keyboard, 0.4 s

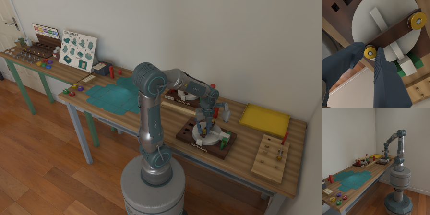R 230 884 905, 6 100 0, 100 -6 5, 25. Base. Camera 987, -1 62 78, 100 2 0

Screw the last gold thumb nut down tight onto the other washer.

> f1 s4 e20 x25
